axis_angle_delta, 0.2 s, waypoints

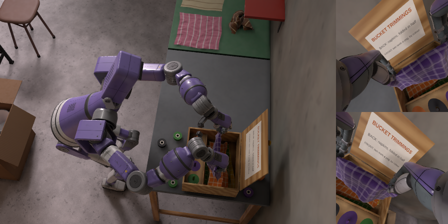R 655 -240 1016, 0 0 -100, 100 0 0, 0, tips 15 39 126, 21 52 126, 4 49 127, -13 47 122. L 655 -64 1014, 0 0 -100, -100 0 0, 0, tips 14 -43 122, 21 -54 126, 4 -58 124, -12 -51 122. Base. Camera 524 -868 2583, -7 49 -87, 99 14 -1

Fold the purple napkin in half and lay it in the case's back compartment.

right position: 0.0 0.0 -1.8; rotation: 0.56 -0.24 0.79 0.1; thumb: 0.1 1.5 -0.5; index: -0.1 -0.8 -0.3; middle: 0.1 -0.6 -0.3; ring: 0.0 0.1 0.0
left position: 0.0 0.0 -1.8; rotation: -0.87 0.46 -0.18 0.1; thumb: 0.2 -0.7 -0.3; index: 0.0 0.9 -0.3; middle: 0.0 -0.1 0.0; ring: 0.0 0.0 0.0
base: 0.0 0.0 0.0
